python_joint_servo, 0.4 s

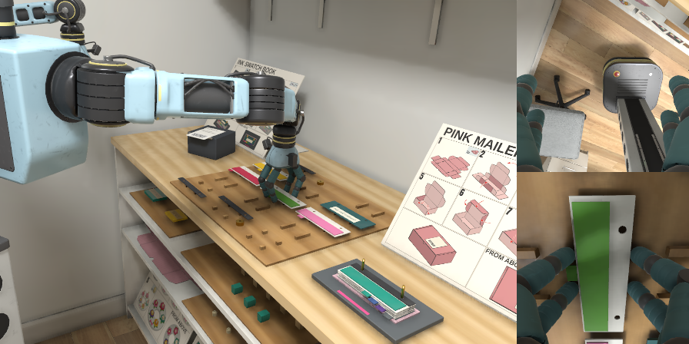R joints 85 45 -104 65 94 -72 50, 567 -333 21, 0 0 -100, 87 -49 0, 48, tips 19 -32 131, 19 32 131, -19 32 131, -19 -32 131. L joints 109 60 -93 116 -76 98 -33, 416 223 237, 0 0 -100, 0 -100 0, 112, tips 19 66 131, 19 -66 131, -19 -66 131, -19 66 131. Torso joints 671. Base. Camera -509 -827 538, 83 43 -36, 48 -88 4
right.servo_j([1.478, 0.777, -1.812, 1.138, 1.644, -1.263, 0.874])
right.gripper.move(0.048)
right.move_thumb(0.019, -0.032, 0.131)
right.move_index(0.019, 0.032, 0.131)
right.move_middle(-0.019, 0.032, 0.131)
right.move_ring(-0.019, -0.032, 0.131)
left.servo_j([1.897, 1.043, -1.622, 2.019, -1.322, 1.706, -0.582])
left.gripper.move(0.112)
left.move_thumb(0.019, 0.066, 0.131)
left.move_index(0.019, -0.066, 0.131)
left.move_middle(-0.019, -0.066, 0.131)
left.move_ring(-0.019, 0.066, 0.131)
torso.move(0.671)
base.move(0.000, 0.000, 0.000)

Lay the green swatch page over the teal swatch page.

right.servo_j([1.496, 0.787, -1.808, 1.155, 1.644, -1.281, 0.881])
right.gripper.move(0.030)
right.move_thumb(0.019, -0.028, 0.130)
right.move_index(0.019, 0.026, 0.130)
right.move_middle(-0.019, 0.026, 0.130)
right.move_ring(-0.019, -0.026, 0.130)
